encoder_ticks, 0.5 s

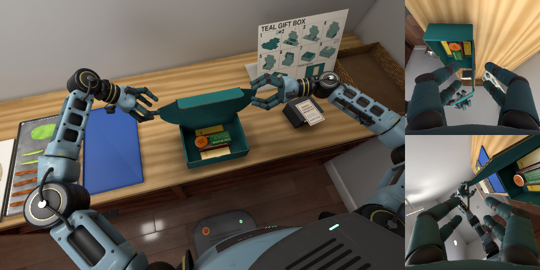R joints 76 69 -79 97 -17 49 -55, 529 -155 1133, 24 96 -17, -51 -3 -86, 40, tips 19 -28 131, 19 28 131, -19 28 131, -19 -27 131. L joints 99 44 -94 62 -47 84 17, 580 201 1101, -2 -65 -76, 100 -1 -1, 39, tips 19 28 131, 19 -28 131, -19 -28 131, -19 28 131. Torso joints 721. Base. Camera 171 106 1681, 41 -8 -91, -24 -97 -2
2913,2835,1147,3156,1854,2601,1427,40,19,-28,131,19,28,131,-19,28,131,-19,-27,131,3174,2553,982,2752,1514,3001,2236,39,19,28,131,19,-28,131,-19,-28,131,-19,28,131,721,0,0,2048

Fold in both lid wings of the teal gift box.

3074,2819,1065,3099,1662,2693,1831,40,19,-28,131,19,28,131,-19,28,131,-19,-28,131,3174,2553,982,2752,1514,3001,2236,40,19,28,132,19,-28,131,-19,-28,131,-19,28,131,721,0,0,2048
